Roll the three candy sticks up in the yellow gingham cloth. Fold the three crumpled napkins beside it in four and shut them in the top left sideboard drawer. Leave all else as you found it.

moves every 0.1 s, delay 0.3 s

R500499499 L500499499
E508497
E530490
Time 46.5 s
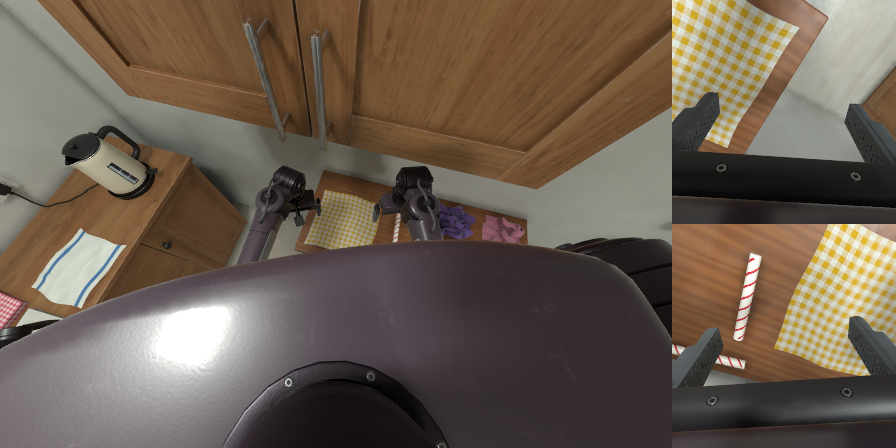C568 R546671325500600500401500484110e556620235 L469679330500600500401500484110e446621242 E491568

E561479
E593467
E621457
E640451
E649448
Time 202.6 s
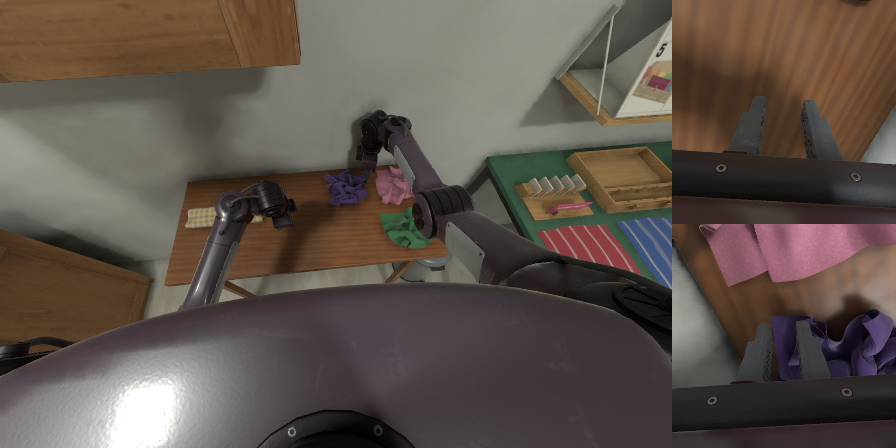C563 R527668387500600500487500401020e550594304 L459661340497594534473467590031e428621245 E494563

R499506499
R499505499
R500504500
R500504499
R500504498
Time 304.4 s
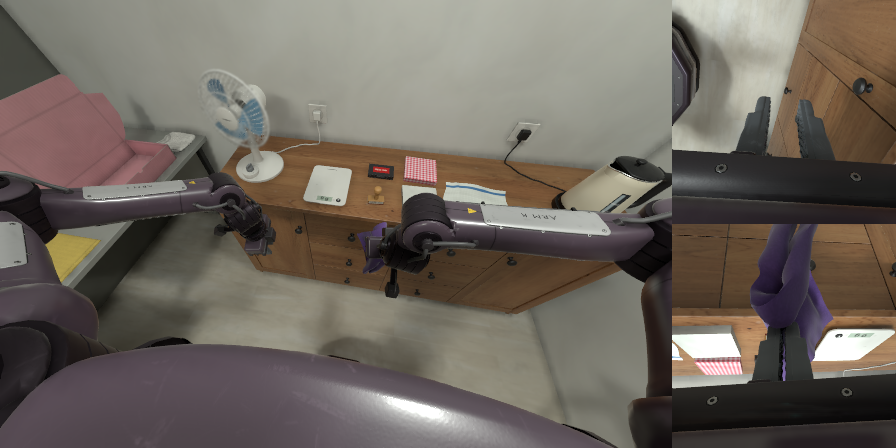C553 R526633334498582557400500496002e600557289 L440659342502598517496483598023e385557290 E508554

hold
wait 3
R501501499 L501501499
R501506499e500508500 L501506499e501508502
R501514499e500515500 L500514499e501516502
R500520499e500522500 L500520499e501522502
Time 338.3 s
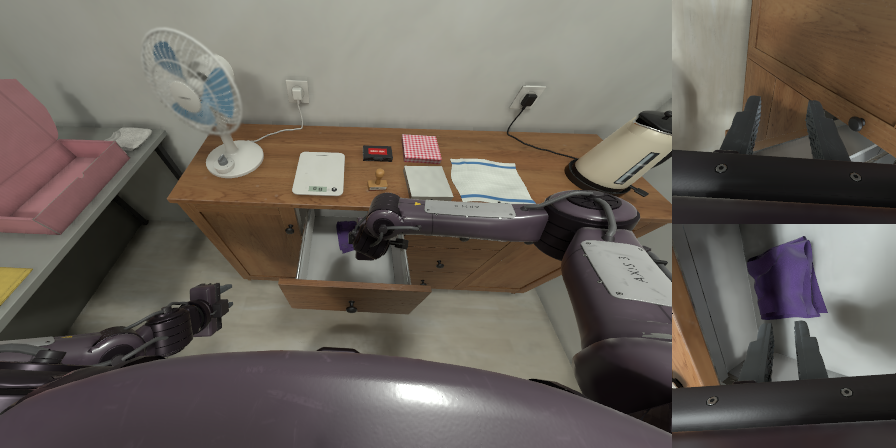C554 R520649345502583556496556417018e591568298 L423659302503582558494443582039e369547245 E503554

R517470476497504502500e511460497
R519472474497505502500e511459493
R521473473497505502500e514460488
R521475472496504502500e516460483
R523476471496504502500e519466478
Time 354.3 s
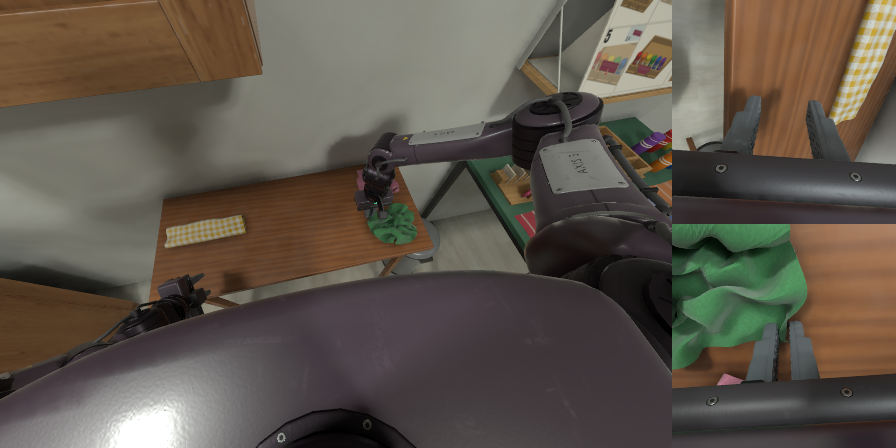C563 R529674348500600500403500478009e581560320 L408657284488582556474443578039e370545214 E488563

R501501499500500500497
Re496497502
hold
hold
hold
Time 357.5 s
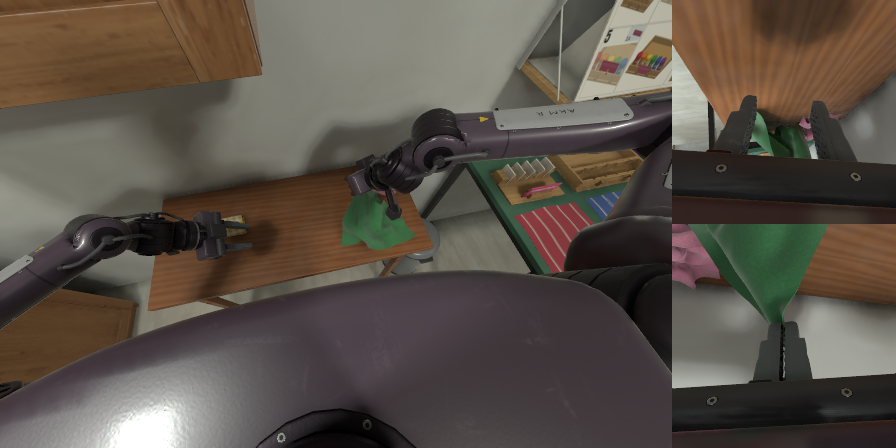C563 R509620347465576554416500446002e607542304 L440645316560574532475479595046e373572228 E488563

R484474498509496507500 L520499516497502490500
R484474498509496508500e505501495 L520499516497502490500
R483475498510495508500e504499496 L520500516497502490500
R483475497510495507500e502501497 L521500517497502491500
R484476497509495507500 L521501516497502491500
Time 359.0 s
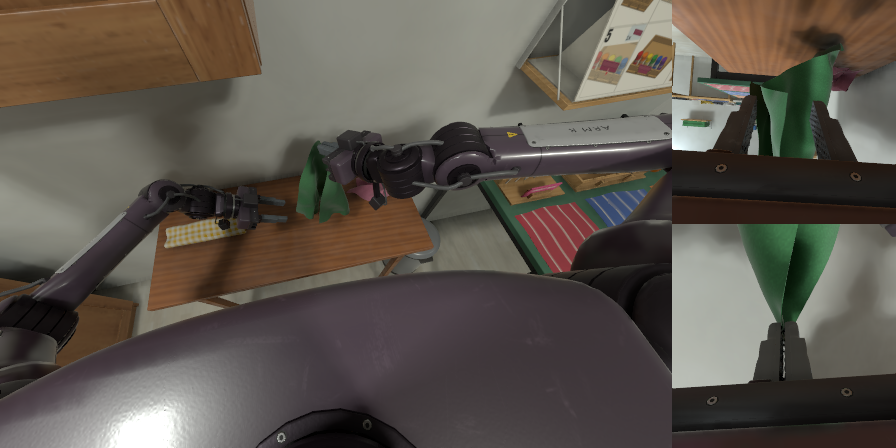C563 R491592345439543566427500432002e611544299 L461645335585550519478500598046e386590250 E488563

hold
hold
hold
hold
hold
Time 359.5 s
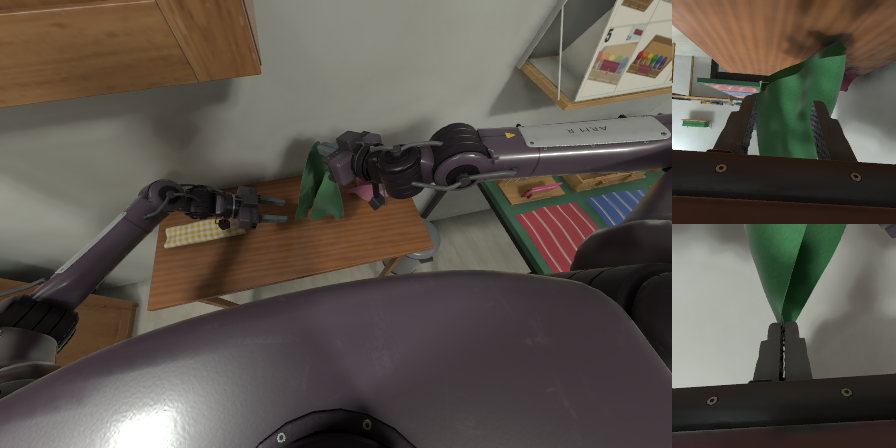C563 R491593345439543566427500432002e611544299 L461645335585550519478500598046e386590250 E488563

hold
hold
hold
hold
hold
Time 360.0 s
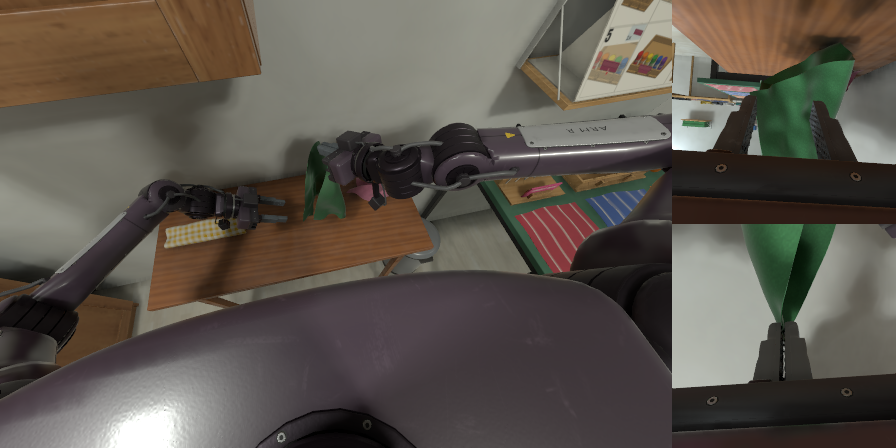C563 R491593345439543566427500432002e611544299 L461645335585550519478500598046e386590250 E488563

hold
hold
hold
hold
hold
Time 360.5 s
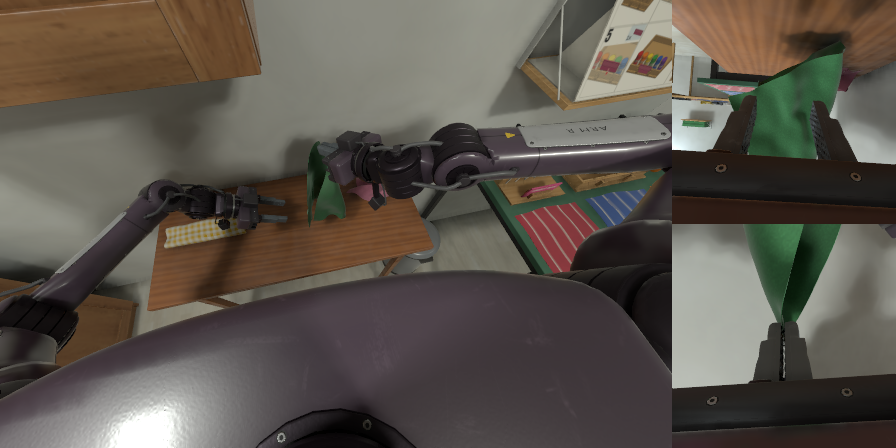C563 R491593345439543566427500432002e611544299 L461645335585550519478500598046e386590250 E488563

hold
hold
hold
hold
hold
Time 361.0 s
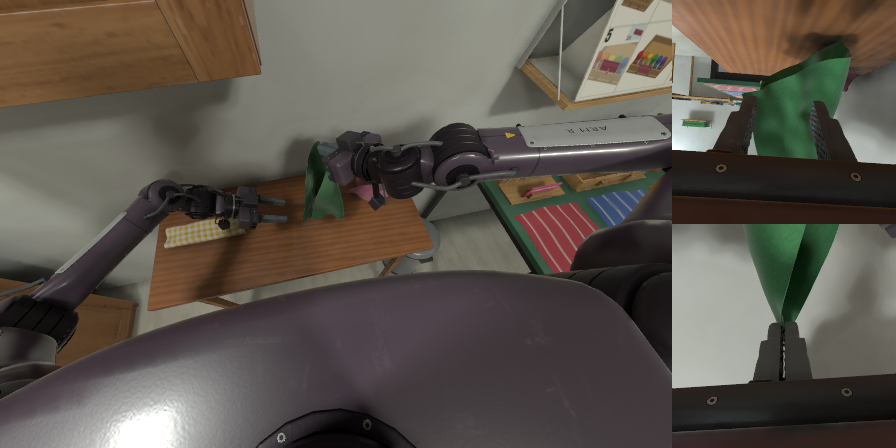C563 R491593345439543566427500432002e611544299 L461645335585550519478500598046e386590250 E488563

hold
hold
hold
hold
hold
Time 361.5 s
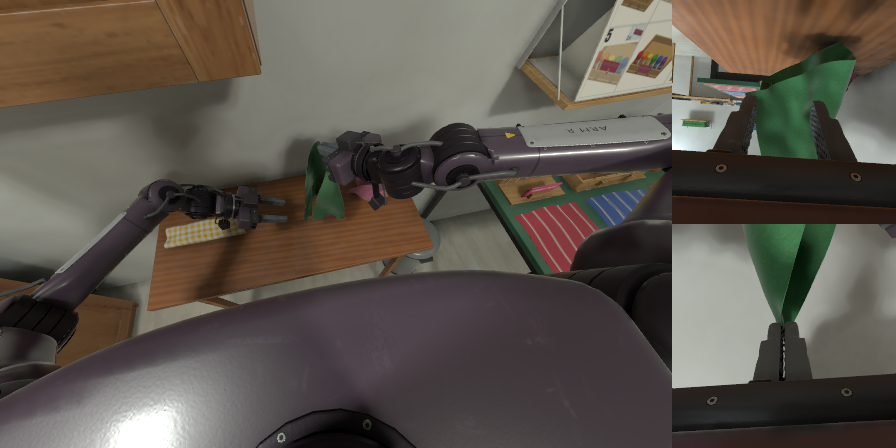C563 R491593345439543566427500432002e611544299 L461645335585550519478500598046e386590250 E488563

hold
hold
hold
hold
hold
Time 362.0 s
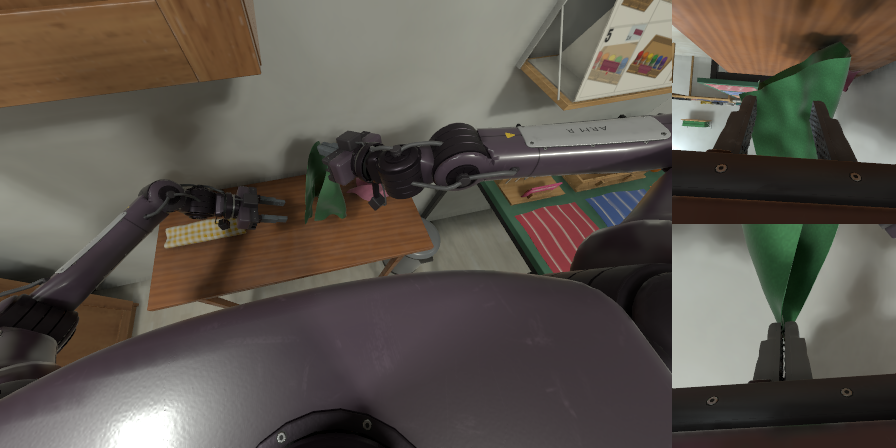C563 R491593345439543566427500432002e611544299 L461645335585550519478500598046e386590250 E488563

hold
hold
hold
hold
hold
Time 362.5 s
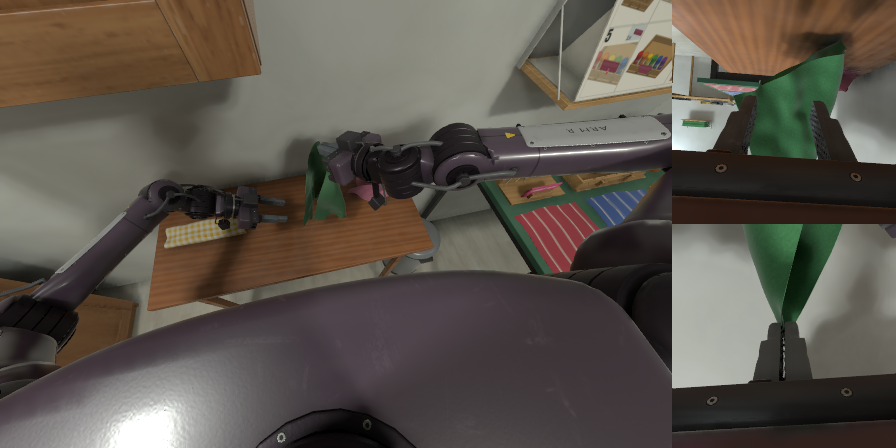C563 R491593345439543566427500432002e611544299 L461645335585550519478500598046e386590250 E488563

hold
hold
hold
hold
hold
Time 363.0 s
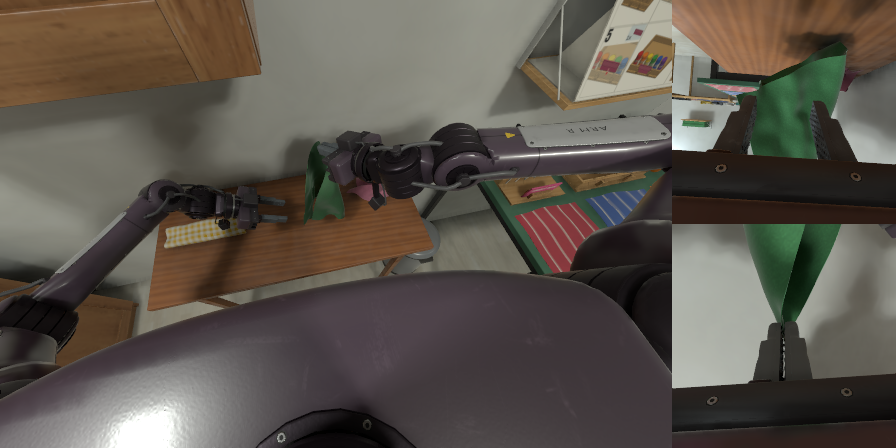C563 R491593345439543566427500432002e611544299 L461645335585550519478500598046e386590250 E488563

hold
hold
hold
hold
hold
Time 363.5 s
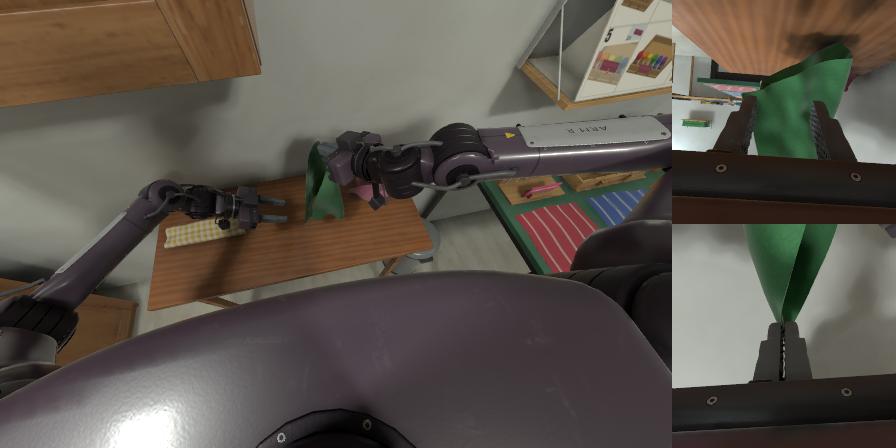C563 R491593345439543566427500432002e611544299 L461645335585550519478500598046e386590250 E488563

hold
hold
hold
hold
hold
hold
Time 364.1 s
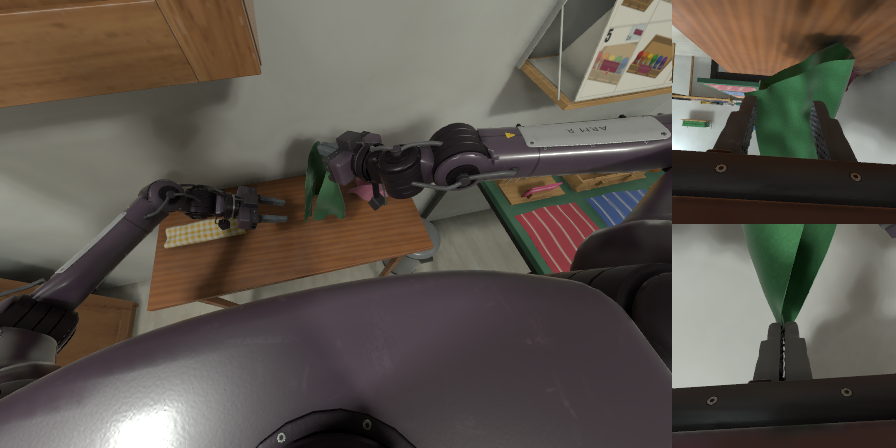C563 R491593345439543566427500432002e611544299 L461645335585550519478500598046e386590250 E488563

hold
hold
hold
hold
hold
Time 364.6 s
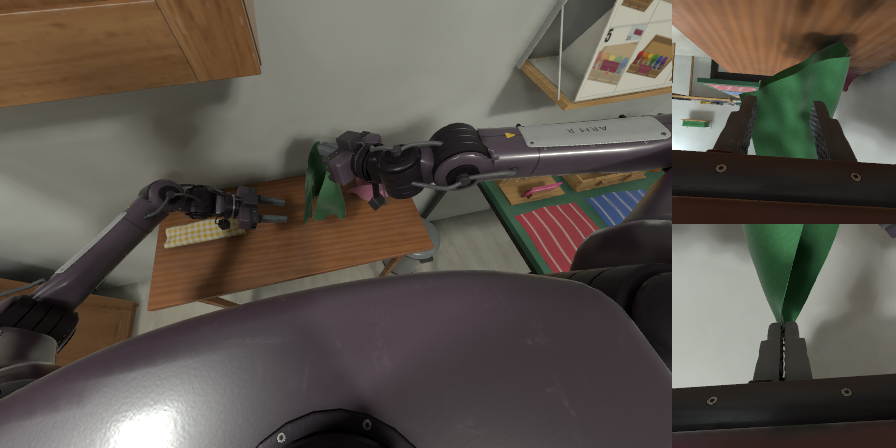C563 R491593345439543566427500432002e611544299 L461645335585550519478500598046e386590250 E488563

hold
hold
hold
L502498493500493500500
L503497487500487499497
L502496483501485499500
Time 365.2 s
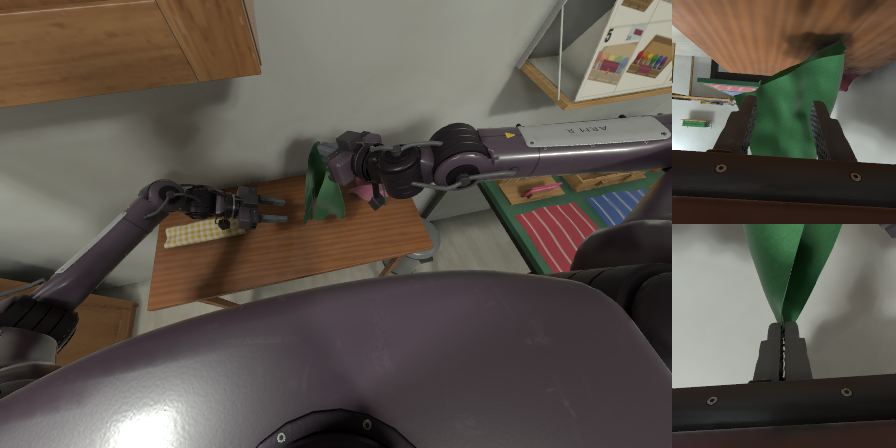C563 R491593345439543566427500432002e611544299 L461645335585550519478500598046e386590250 E488563

L502495485501485499500
L502496487501485499500
L502498489501486499497
L501498490501486498500
L501498490501485498500
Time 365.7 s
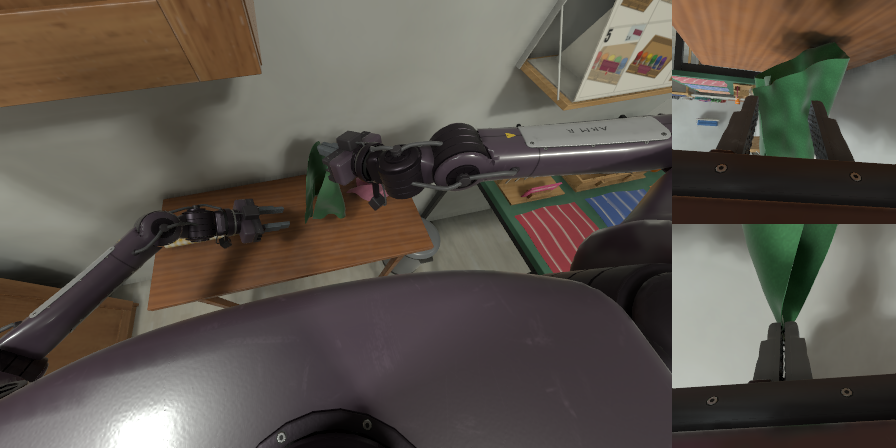C563 R491593345438543566427500432002e611544299 L463644329578549539455499589043e382590235 E488563

L503498490501486499500
L505499491501488500500
L508499494501488500500
L510499495500488499500
L513499496500488499500e509510492
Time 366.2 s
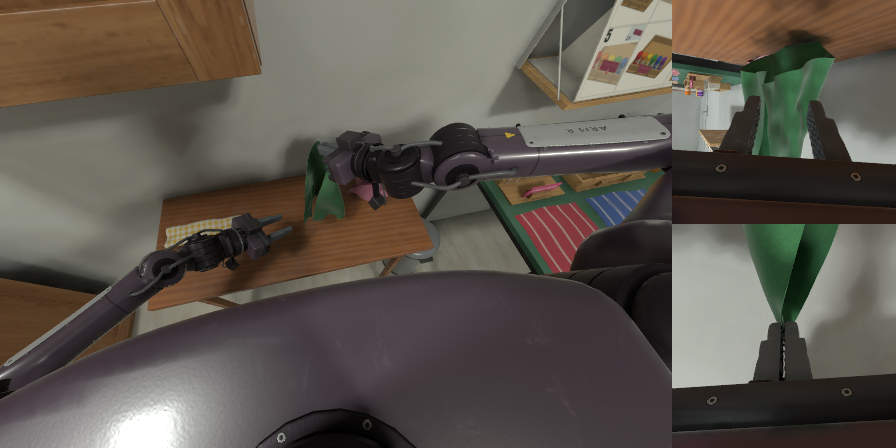C563 R491593345438543566427500432002e611544299 L464643323566547559433500574040e381588221 E488563

L514499497501488500497
L516500497501488500500
L515500498501489500500
L509499499500493500500
hold
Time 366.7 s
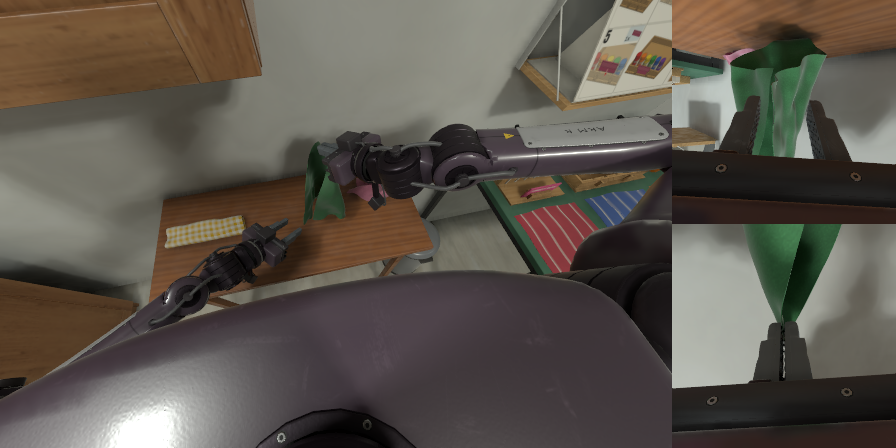C563 R491593345439543566427500432002e611544299 L471644322549546574417500555040e387595214 E488563

hold
hold
hold
hold
hold
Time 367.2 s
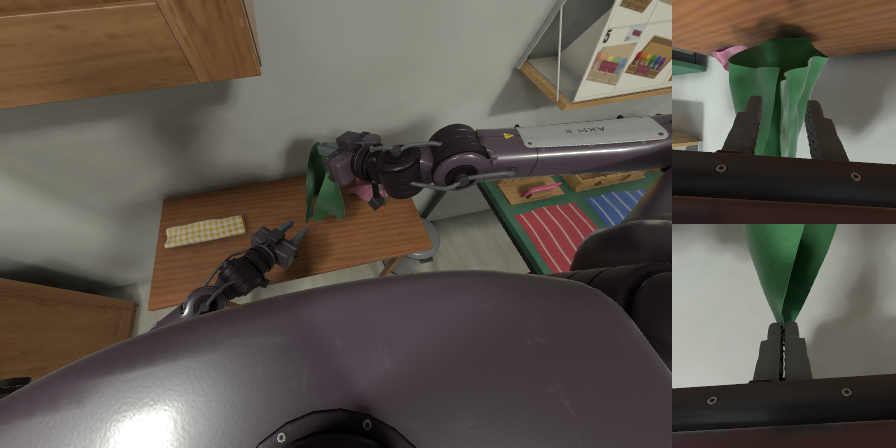C563 R491593345439543566427500432002e611544299 L473643322545546577414500550037e390599213 E488563

hold
hold
hold
hold
hold
hold
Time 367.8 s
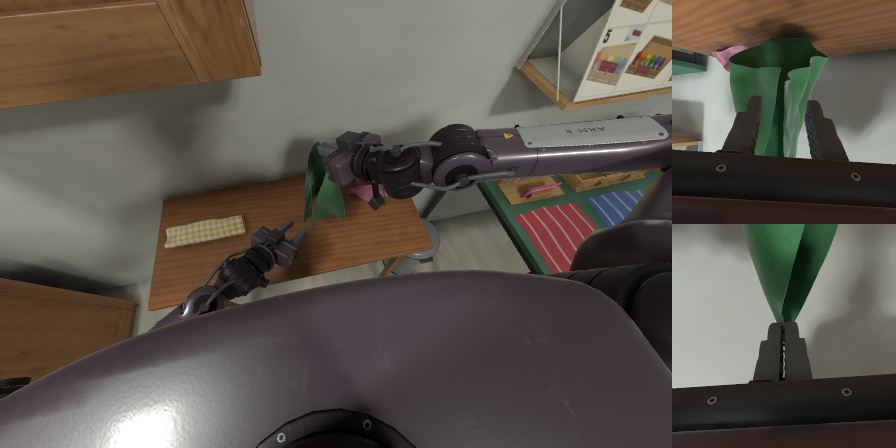C563 R491593345439543566427500432002e611544299 L473643322545546577414500550037e390599213 E488563

hold
hold
hold
hold
hold
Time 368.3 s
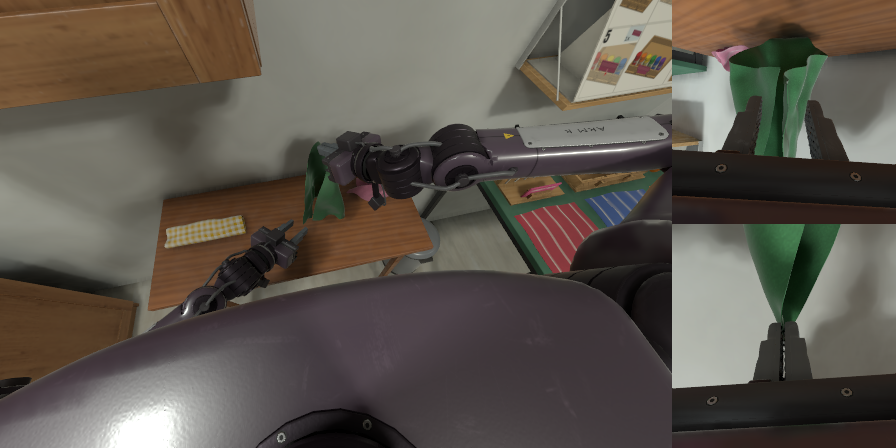C563 R491593345439543566427500432002e611544299 L473643322545546577414500550037e390599213 E488563

hold
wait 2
L502502503
L504504507
L505506509
L505506509
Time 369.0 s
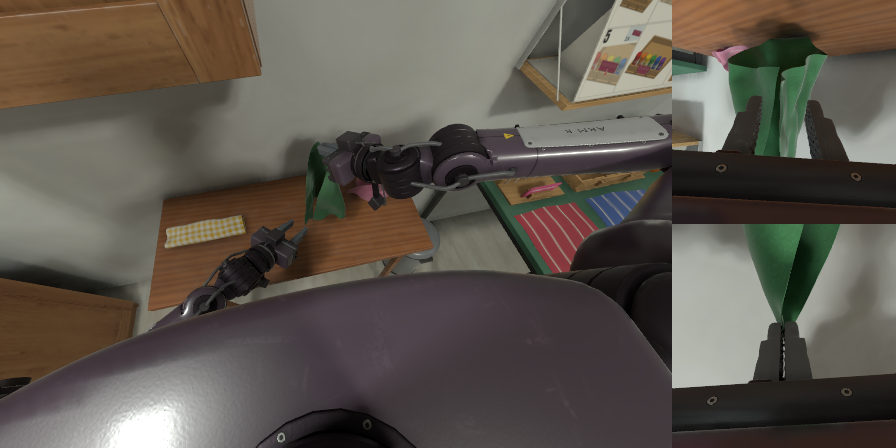C563 R491593345439543566427500432002e611544300 L473644322545546577414500550037e390599213 E488563

L505506508
L505505508
L504505508
L504505507
L502503504
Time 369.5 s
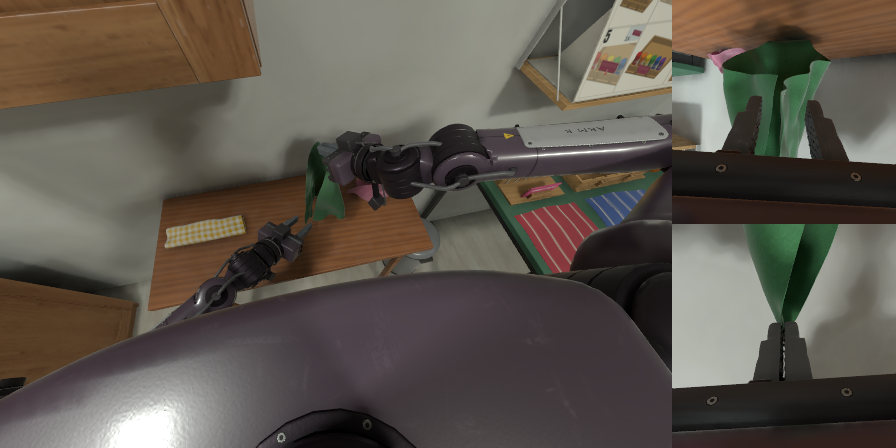C563 R491593345439543566427500432002e611544299 L476647328545546577414500550037e395604217 E488563

hold
hold
hold
hold
hold
L499500499
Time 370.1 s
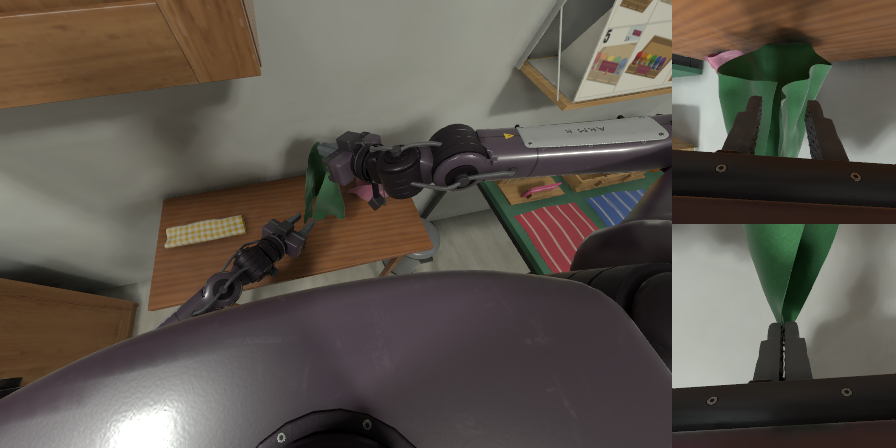C563 R491593345439543566427500432002e611544299 L477649330545546577414500550037e396606219 E488563

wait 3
L501500499500500500496
L503500499
L504499499501500500495
L504499499
L503499499500500500500
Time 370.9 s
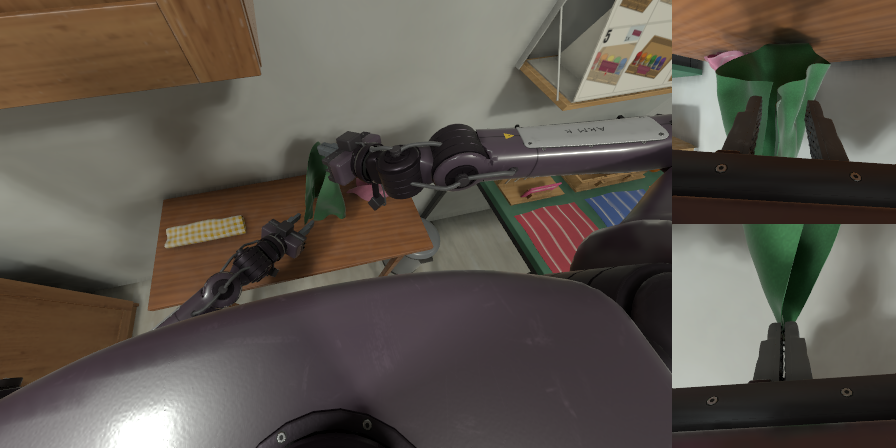C563 R491593345439543566427500432002e611544299 L477649330545546577414500550037e396606219 E488563

hold
hold
hold
L500500499500500500497
hold
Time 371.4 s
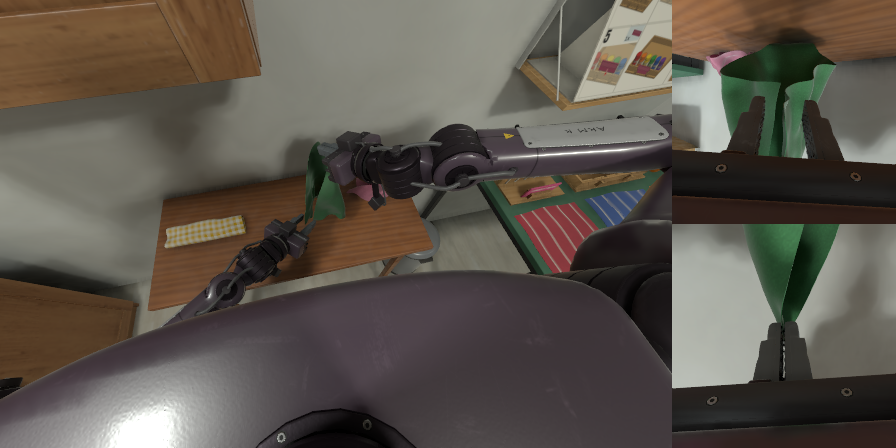C563 R491593345439543566427500432002e611544299 L478649330545546577414500550032e397607219 E488563

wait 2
L500499499500500500495
L500499499500500500495
L499499499500500500495
L499499499501500500495
L500499499501500500495
L500500499500500500495
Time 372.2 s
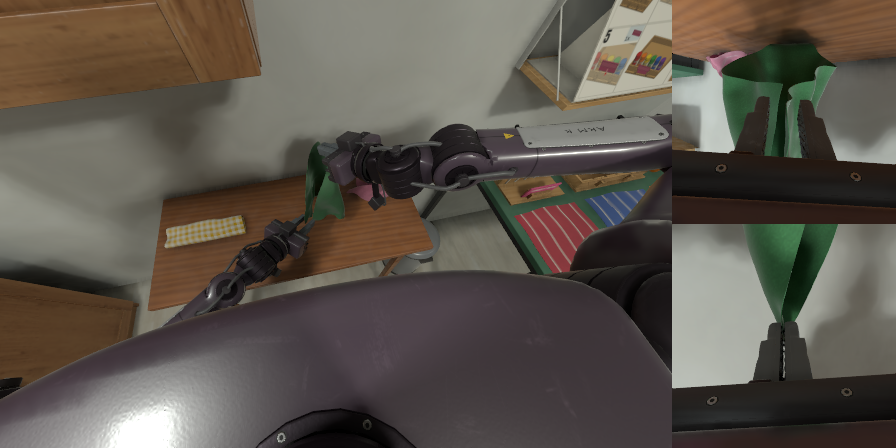C563 R491593345439543566427500432002e611544299 L479649330545546577414500550022e397607219 E488563

L500500499500500500495
L500499499500500500496
L500499499500500500497
L500499499500500500497
hold
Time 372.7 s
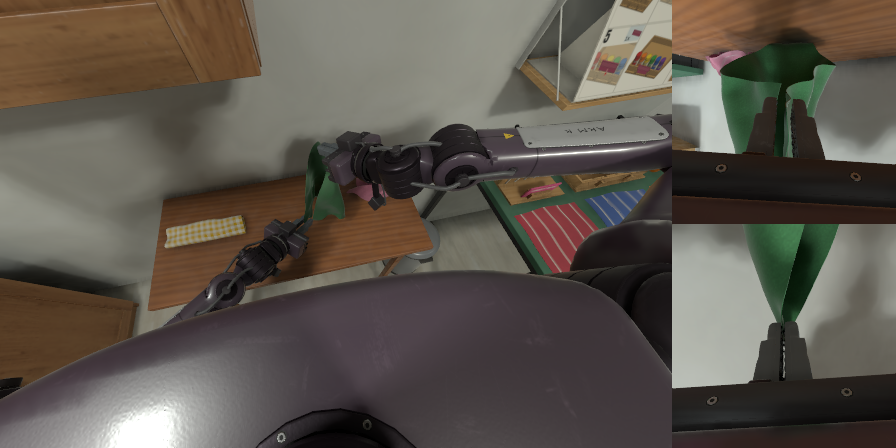C563 R491593345439543566427500432002e611544299 L478649330545545577414499550010e397607219 E488563

L500500499500500500497
hold
hold
hold
hold
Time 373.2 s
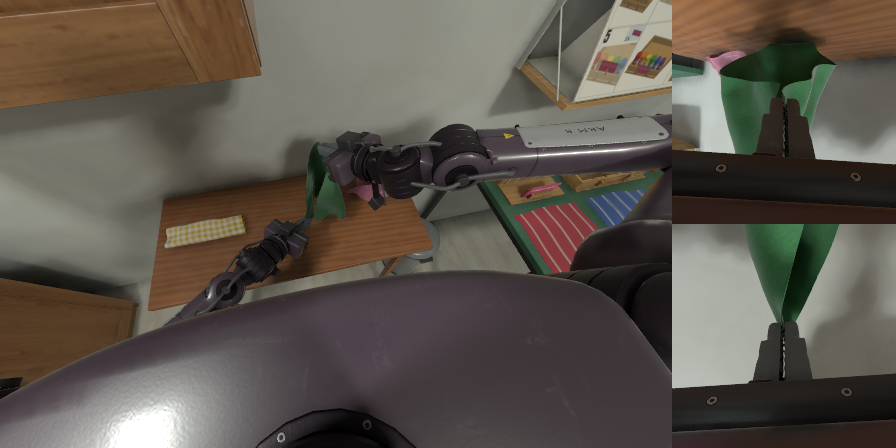C563 R491593345439543566427500432002e611544299 L478649330545545577414500550002e397607219 E488563

L500499499500500500505
R500499500 L498498500500500501500
R501498502501500501500 L495495502501500503500
R501497505 L492493504502500505500
R502497506501501500500 L490493505502500506500
R502496507 L489492506502500507500
R501496507 L488490506502500508500
R502497508501500501500 L488489506502499509500
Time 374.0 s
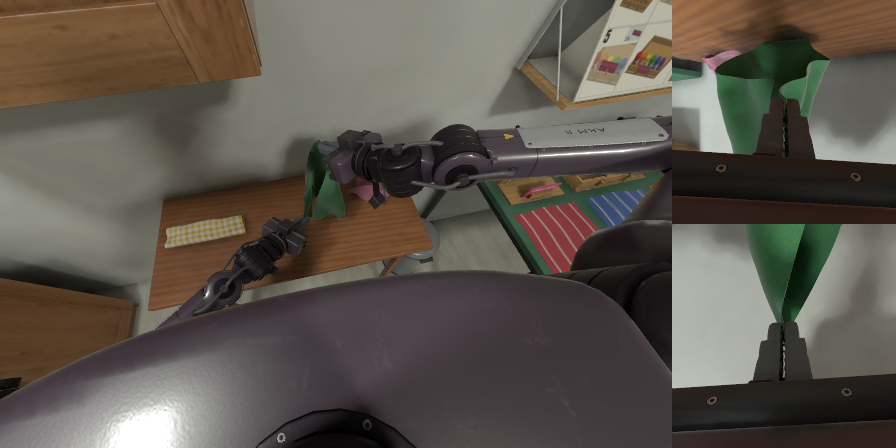C563 R491593347438542567427500432002e611544299 L476647331542547578414494550002e396606220 E488563

R502497509 L487489507502499509500
R503497510501501501500 L486488508503500510500
R502496510 L485487509503500510500
R501497510 L484486510503500511500
R501497511501501500500 L484485510503500512500
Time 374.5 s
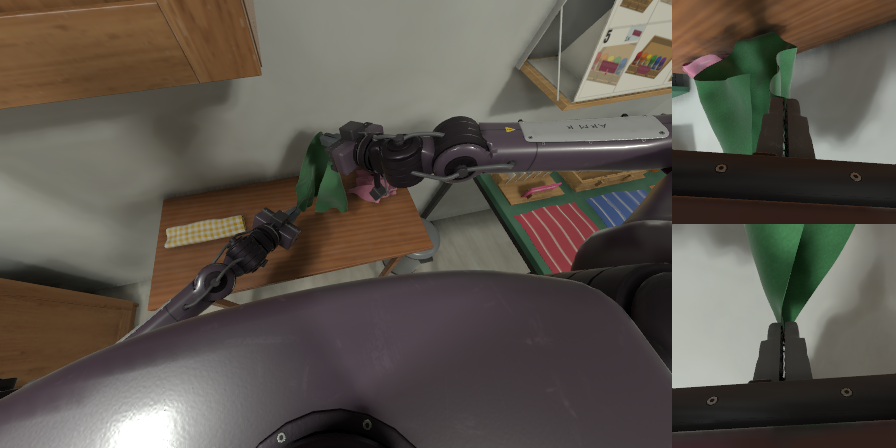C563 R492591352439540568426500433002e611544299 L469642335534550580416478549002e393603222 E488563

R502498512501501501500 L484484511503499512500
R502499511501501501500 L484485511503499512500
R502500511 L484484511503500512500
R500500511501501501500 L484484511503500512500
R500500512e495499506 L484483512504500513500
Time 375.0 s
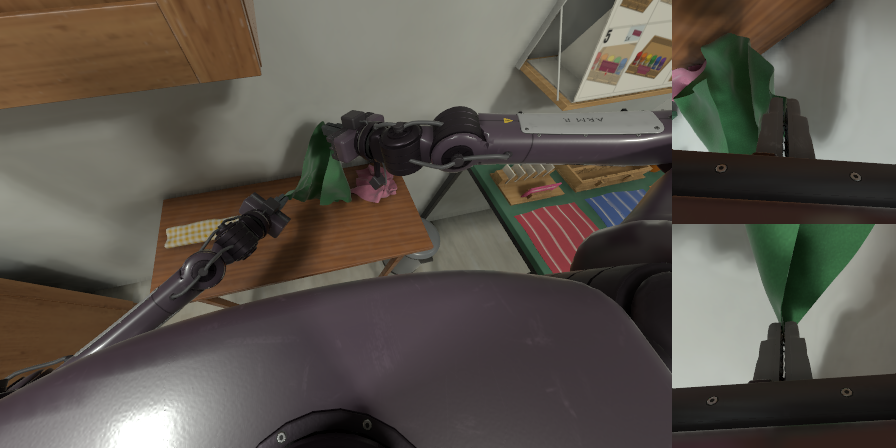C563 R493590358439539569425500434002e611544299 L461635341524551582422460547002e391602225 E488563

R500501512501501501500e495499506 L483483512504499513500
R500503512e494500506 L484484512503499513500
R500504511501500501500e495501506 L484485513503500513500e496497514
R500503511502501501500 L485484513504500513500
R499503511 L485483513504499513500
